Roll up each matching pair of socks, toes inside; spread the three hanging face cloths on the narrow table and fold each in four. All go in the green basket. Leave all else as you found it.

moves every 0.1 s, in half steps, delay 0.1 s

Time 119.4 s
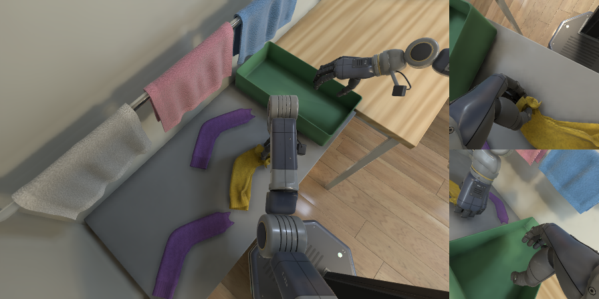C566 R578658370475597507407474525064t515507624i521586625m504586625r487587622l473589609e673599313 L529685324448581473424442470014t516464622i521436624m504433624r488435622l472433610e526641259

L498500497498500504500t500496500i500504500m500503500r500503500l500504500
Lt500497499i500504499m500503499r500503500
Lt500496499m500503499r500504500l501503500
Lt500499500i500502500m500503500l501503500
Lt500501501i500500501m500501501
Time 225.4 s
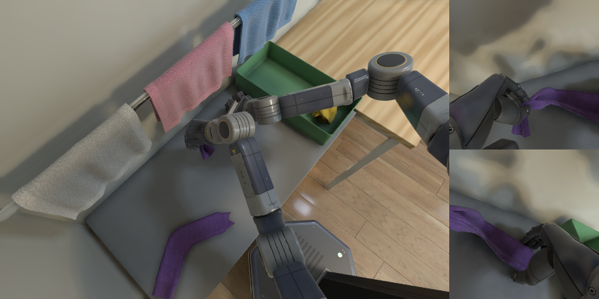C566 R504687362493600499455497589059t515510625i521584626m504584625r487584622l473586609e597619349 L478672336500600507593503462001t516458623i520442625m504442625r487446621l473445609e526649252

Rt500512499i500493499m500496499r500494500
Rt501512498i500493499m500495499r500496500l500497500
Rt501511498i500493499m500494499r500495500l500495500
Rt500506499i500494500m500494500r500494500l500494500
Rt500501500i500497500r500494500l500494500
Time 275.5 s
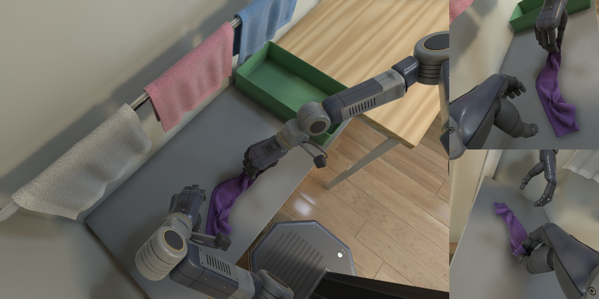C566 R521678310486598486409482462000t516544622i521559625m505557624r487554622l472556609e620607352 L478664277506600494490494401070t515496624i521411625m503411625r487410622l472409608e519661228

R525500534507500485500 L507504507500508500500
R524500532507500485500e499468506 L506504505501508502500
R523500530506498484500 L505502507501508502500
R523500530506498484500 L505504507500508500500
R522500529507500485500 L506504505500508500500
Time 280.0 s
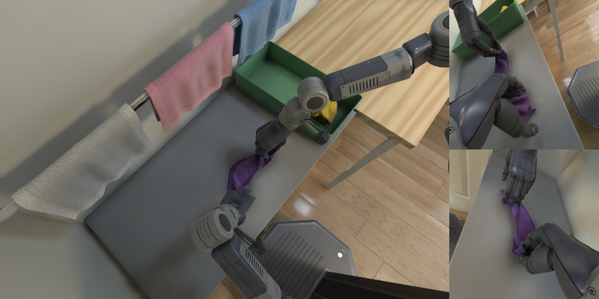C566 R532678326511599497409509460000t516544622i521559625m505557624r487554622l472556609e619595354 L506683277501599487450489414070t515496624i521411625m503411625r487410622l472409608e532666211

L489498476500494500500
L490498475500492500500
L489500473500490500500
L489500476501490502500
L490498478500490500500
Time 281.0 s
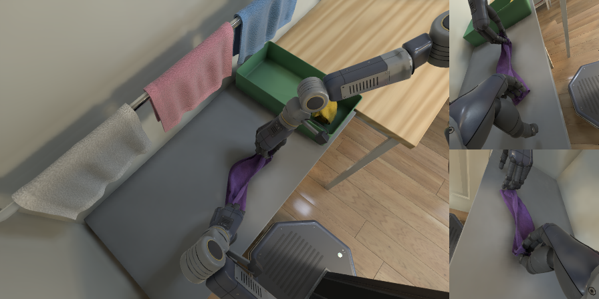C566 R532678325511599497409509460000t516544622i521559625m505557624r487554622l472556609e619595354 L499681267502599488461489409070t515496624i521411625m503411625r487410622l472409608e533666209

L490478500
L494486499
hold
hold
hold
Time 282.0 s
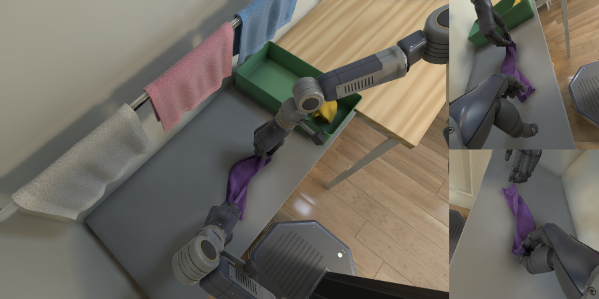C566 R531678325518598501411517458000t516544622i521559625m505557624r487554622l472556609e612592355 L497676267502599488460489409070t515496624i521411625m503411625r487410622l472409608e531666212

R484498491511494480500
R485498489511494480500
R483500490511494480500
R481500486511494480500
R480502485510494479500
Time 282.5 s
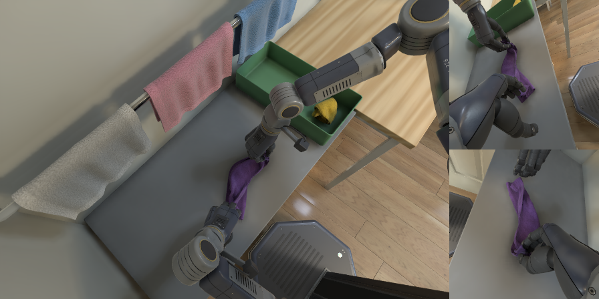C566 R527678323536592513419538456000t516544622i521559625m505557624r487554622l472556609e593586354 L497676267502599488460489409070t515496624i521411625m503411625r487410622l472409608e531666212

R478504486511494478500
R478504486511494480500
R480504485510494483500
R481508486510494486500e440498476
R482510488508496487500
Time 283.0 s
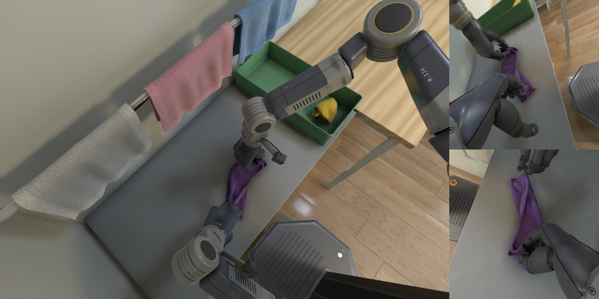C566 R521679320551583524430556456000t516544622i521559625m505557624r487554622l472556609e575585348 L497677267502599488460489409070t515496624i521411625m503411625r487410622l472409608e531666212

R484508487507496488500
R487510487506496491500
R488510489507498493500
R492508491505498494500
R494506495502498496500
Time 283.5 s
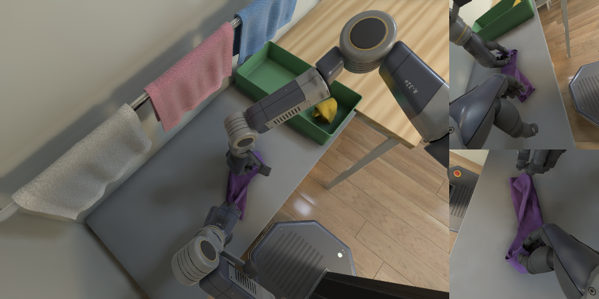C566 R518682317558576530437565458000t516544622i521559625m505557624r487554622l472556609e565588342 L497676267502599488460489409070t515496624i521411625m503411625r487410622l472409608e531666212

hold
hold
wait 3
R503500501
hold
hold
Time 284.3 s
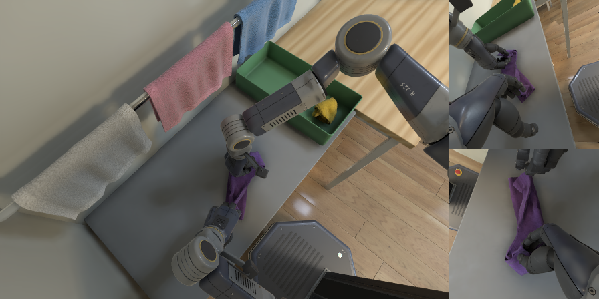C566 R517682317558576531437565458000t516544622i521559625m505557624r487554622l472556609e564588342 L497676267502599488460489409070t515496624i521411625m503411625r487410622l472409608e531666212

R502498499
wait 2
R501498497499500503500
R499498498496500508500
R499498498492502513500t501508497i500492498m500498500
R499498498490502517500t501507497
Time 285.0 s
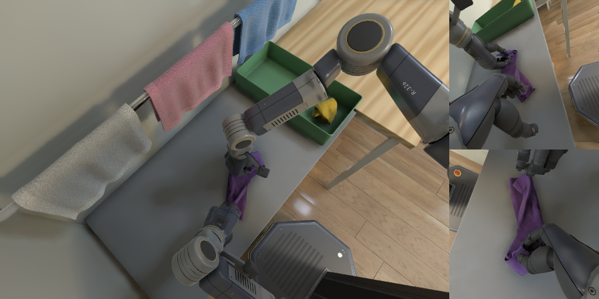C566 R517682317554580528433560456000t516544622i521559625m505557624r487554622l472556609e567588344 L497676267502599488460489409070t515496624i521411625m503411625r487410622l472409608e531666212

R498498497488502518500t500503499i500494499m500499500r500501500l500502500
R498498497487502521500t499495501i500500499m500503501r500506500l500506500e541506521
R498498497486502522500t499490502i500503500m499505501r500508500l500507500
R499498498487502521500t499489502l500506500
R499500498489502520500t500489501i500506500m500505500r500506500l500506500
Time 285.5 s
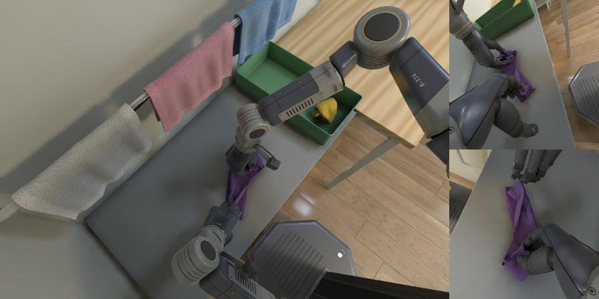C566 R515682316540590517424543451008t515537624i521560625m504560625r487560622l472562609e578591350 L497676267502599488460489409070t515496624i521411625m503411625r487410622l472409608e531666212

R499500498488502518500t500495500i500503500e538516513
R499498498488500518500t500495500i500505500m500505500r500505500l500506500
R500498500491500518500l500504500
R500500500490502517500t500495500i500505500m500505500r500505500l500505500 L502500499
R499500498490502517500
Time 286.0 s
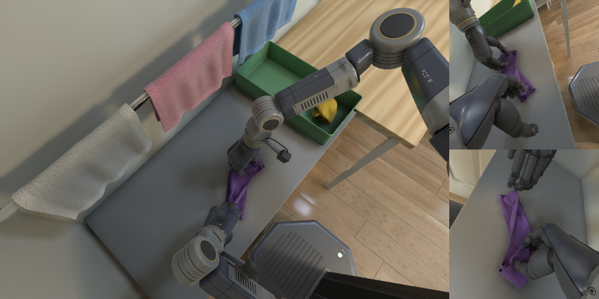C566 R514683316523597507418524449023t515528624i521566625m504566625r487567622l472569609e590596353 L497676267502599488460489409070t515496624i521411625m503411625r487410622l472409608e531666212

R499500498491502516500t500495500i500505500m500505500r500505500l500505500
R499502498492500513500l500503500
R496502498492500513500t500495500i500505500m500505500r500505500l500505500
R497500499492502513500e524520500
R499500498492502513500t500494500i500505500m500505500r500505500l500505500
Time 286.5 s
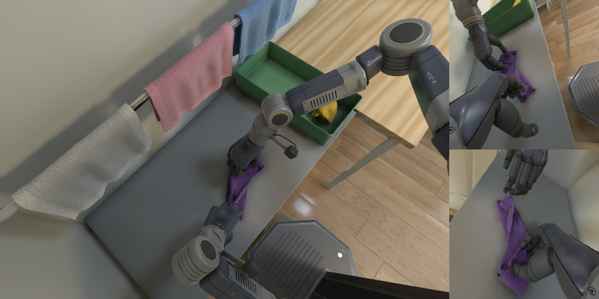C566 R513683315510599498415507448036t515521624i521573625m504573625r487574622l472576609e598603354 L497677267502599488460489409070t515496624i521411625m503411625r487410622l472409608e531666212

R501500497493500515500t500496500
R499498498493500512500t500495500i500505500m500505500r500505500l500505500
R499496498496502508500m500503500
R499492498498502504500t500496500i500504500m500503500r500503500l500503500
R502484499499502503500t500496500i500503500m500503500r500503500l500503500
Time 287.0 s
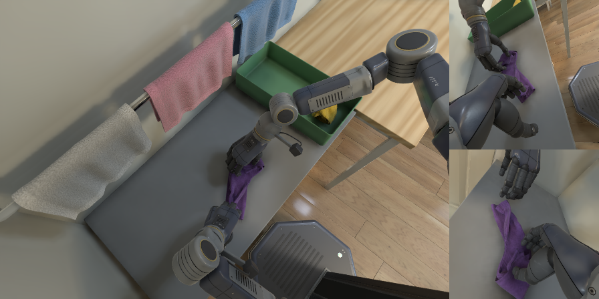C566 R512683315500600492414495449049t515515624i521579625m504579625r487580622l472582609e604608353 L497676267502599488460489409070t515496624i521411625m503411625r487410622l472409608e531666212

R503474501500504500500
R504466502500506500500i500502500m500502500r500502500 Lm501500500r500501500
R507464503500508500500t500499500 L500498500500504500500
R512466507501510497500t500498500i500502500m500502500r500502500l501502500e506460505 L501496504500508500500t500499500i500501500m500501500l500501500
R522468514501510494500 L502494511498510501500
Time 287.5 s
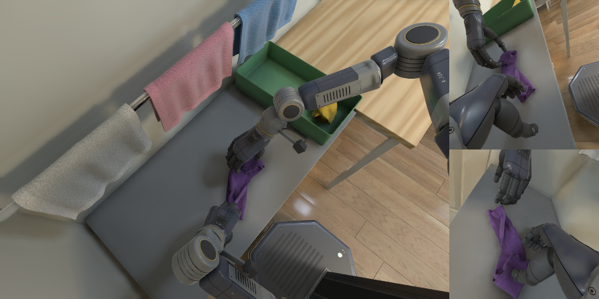C566 R513675316499600492411495454055t515512624i521582625m504582625r487583622l472585609e607600355 L497676267502599487458489410070t515496624i521411625m504411625r487411622l472409608e530666213

R533470523503512493500t500498500i500502500m500502500r500502500 L503494515498512501500t500498500r500501500
R544468533502512496500l500501500 L503492522498514501500t500499500m500501500e473494514
R550468538502512496500t500498500i500502500m500502500r500502500l500502500 L505488528498514501500i500501500l500501501e464494510
R554470540501514494500 L505488528498514501500e464492515
R555470542503512493500t500497500i500502500m500502500r500502500l500501500 L506488530498514501500t500498500r500501500e467492520
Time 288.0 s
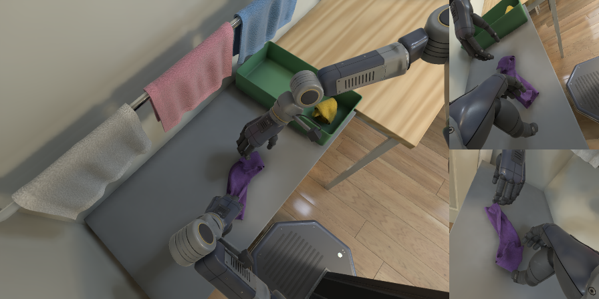C566 R524666325503600494406500465060t514509624i521585625m504585625r487585622l472588609e620591354 L498674273499599485448487416068t515495624i521412625m504412625r487411622l472410609e523664217

R552470544503512493500 L506490534500514500500t500499500i500501500m500501500e473490524
R550474545501514494500t501497500i500502500m500502500r500502500l500501500 L508490536500514500500
R547476543501518494500m500502500 L512492538498514504500
R544476543501522494500t500498500i500502500m500503500r500503500l500502499e536470482 L515494540496516505500
R542476544501524494500i500502500e534468482 L520494544496518505500
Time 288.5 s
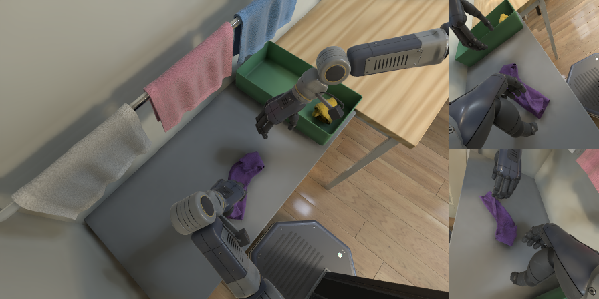C566 R538659338507600494402506479066t515506624i521587625m504587625r487588622l473589609e634584349 L500672284495598483437484424066t515494624i521413625m504413625r487412622l472411609e516661225

R540478545500526493500t500498500i500503500m500502500r500502500l500503499e529472482 L525494551496520505500
R539478546500526493500e526472482 L530494557496520505500
R537480547501526494500t500498500i500502500m500502500r500502500l499505498e522474483 L533494560496520505500
R532482543501524494500e517480486 L534496557496518505500
R529484538501520494500t500498500e512484489 L529496550496514505500
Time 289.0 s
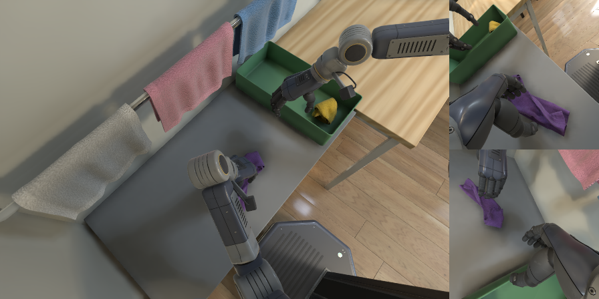C566 R548654352511599492401511504072t515504624i521590625m504590625r487591622l473591609e642576344 L507670300487597480424477439066t515494624i521413625m504413625r487412622l472411609e513655237

R522488529501514497500e509488492 L522498539498510504500
R515492519501510497500 L514498524499508503500
R507496507 L508498512
hold
hold
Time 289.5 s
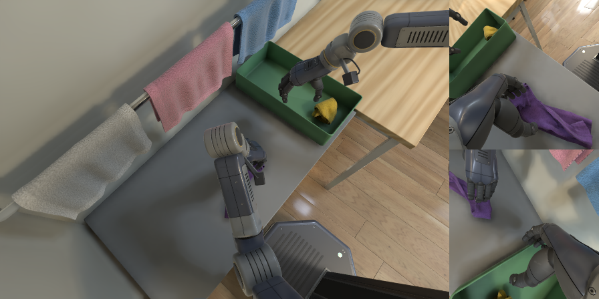C566 R553651358513599491402514514073t515502624i521591625m504591625r487591622l473590609e644574343 L511670308482596479421474445066t515494624i521413625m504413625r487412622l472411609e512651243

hold
hold
hold
R498498494 L499498496
hold
hold
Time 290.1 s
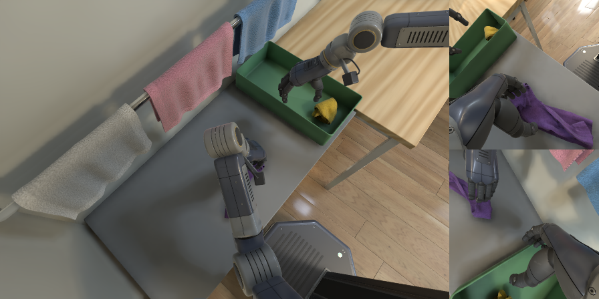C566 R553651358513599491402514514073t515502624i521591625m504591625r487591622l473590609e644574343 L511670308483596479421474445066t515494624i521413625m504413625r487412622l472411609e512651243

hold
L503500505501502502500m500501500r500501500
L509500513499504503500t500499500i500501500l500501500
L516502520496506505500
L521504527497508507500t500498500r500501500
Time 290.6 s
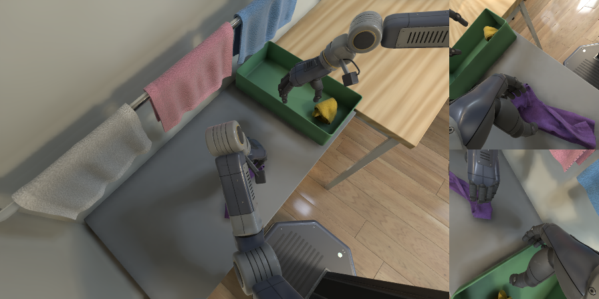C566 R553651358513599491402514514073t515502624i521591625m504591625r487591622l473590609e644574343 L512670310481596479420472447065t515493624i521413625m504413625r487413622l473412609e513650245

L524508532496510508500i500501500m500501500
L526512531496512508500t500498500r500502500l500501500
L522514526497512509500i500502500m500502500
L521518520497512509500i500501500m500500501l500501500
L518522516497512509500i500501500m500501500
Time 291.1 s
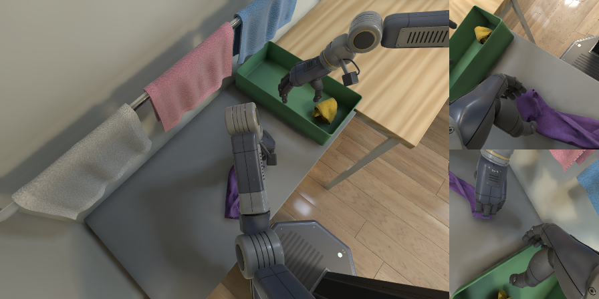C566 R553651358513599491402514514073t515502624i521591625m504591625r487591622l473590609e644574343 L518674318471593477418463457061t515491624i521415625m504415625r487415622l473413609e514645252

L518526512497510509500t500499500i500501500r500501500l500501500
L513528508496508508500m500502499
L507528503497506507500t500498500m500501500r500501500
L502522499501504504500t500499500i500501500m500501500
L499518496499502503500t500497500i500503500m500503500r500503500l500503500
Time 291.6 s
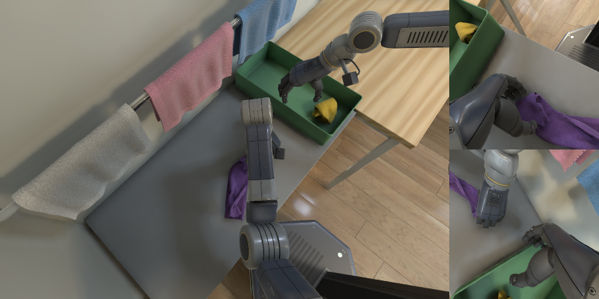C566 R553651358513599491402514514073t515502624i521591625m504591625r487591622l473590609e644574343 L521681322462589476418455465059t515490624i521416625m504416625r487416622l473414609e516644254

L498512494t500495500m500501500
L499506496t500496500i500503500m500503500r500503500
L498502497502498499500m500501500r500503500l500502500
Lt500494500i500504500m500503500r500505500l500504500
L498500497t500497500i500505500m500505500l500504500
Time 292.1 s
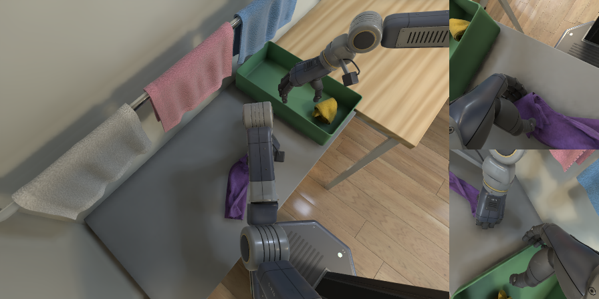C566 R553651358513599491402514514073t515502624i521591625m504591625r487591622l473590609e644574343 L521684321461589476418455465050t515485624i521420625m504419625r487421622l473419609e516644254

L498502497t500496500i500505500r500505500l500504500
L499502496502498499500t500498500i500504500m500505500l500503500
L499500496t500499500i500501500m500499500r500505500l500505500
Lt500494500i500503500m500501500r500504500
L498500497t500497500i500505500m500504500r500505500l500505500
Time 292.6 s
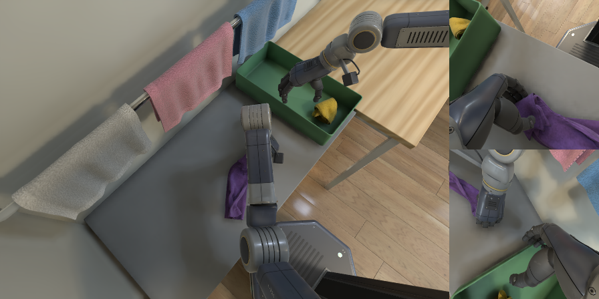C566 R553651358513599491402514514073t515502624i521591625m504591625r487591622l473590609e644574343 L520684321462589476418456464041t515481624i521425625m504424625r487427622l472425609e516645253

L498500497499498498500t500496500r500503500
L498500497t500497500i500505500m500505500r500504500l500504500
L498498497i500504500m500504500l500503500
Lt499497500i500505500m500504500r500504500l500504500
L499500496t499497500i500504500m500504500r500503500l500503500
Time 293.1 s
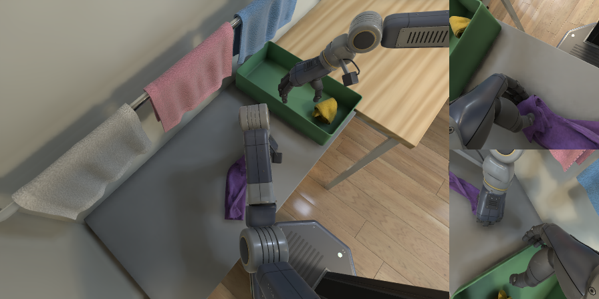C566 R553651358513599491402514514073t515502624i521591625m504591625r487591622l473590609e644574343 L520684321463590475418456463029t516475624i521432625m504430625r487432622l472430609e516645253

L498500497501498502500t500496500i500505500m500504500r500505500l500505500
L498498497t500496500m500505500
Lt500496500m500505500
Lt500498500m500501500
Lt500496499i500503499m500501500r500505500l500505500
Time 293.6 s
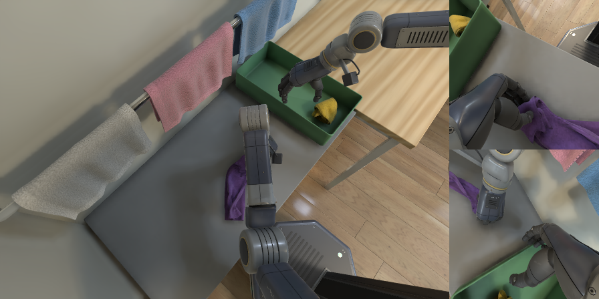C566 R553651358513599491402514514073t515502624i521591625m504591625r487591622l473590609e644574343 L520684320463589475419456462018t515470624i521438625m504437625r487438622l472436609e516645253

Lt501491497i500506498m500502499
Lt501488497i500507498m500503499
hold
Lr500501500
Lt500495499i499504500m500502500r500502500l500502500
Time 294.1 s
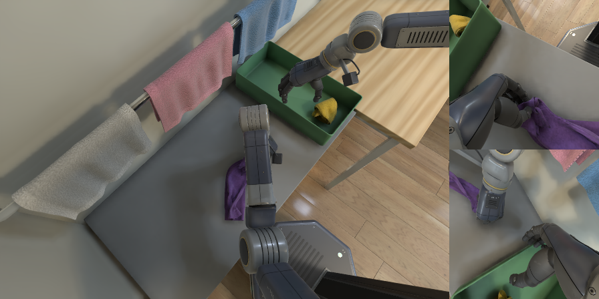C566 R553651358513599491402514514073t515502624i521591625m504591625r487591622l473590609e644574343 L520684320463589475419456462005t516462622i521443624m504439624r487443622l472441609e516645253

Li499505499
Lt500494498m500502500r500502500
Lt501493498i500506498m500503499r500502500l501502500
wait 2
Lr500501500l500501500
hold
L501498497502500496500m500502500
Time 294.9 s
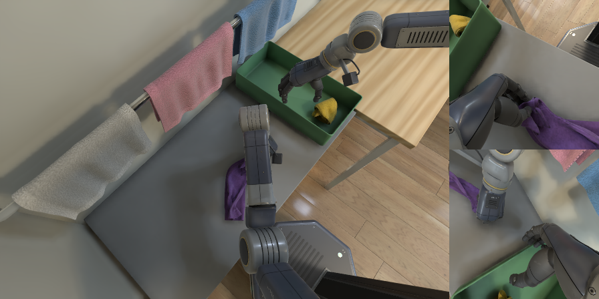C566 R553651358513599491402514514073t515502624i521591625m504591625r487591622l473590609e644574343 L520684320463589475419456462004t516461623i521443625m504442624r487446622l473444609e516645253

L499494496505498494500
L498490497509498489500
L498488497511498485500t501492497i500507498r500501500l500501500
L498486497515498483500
L497484495518498480500
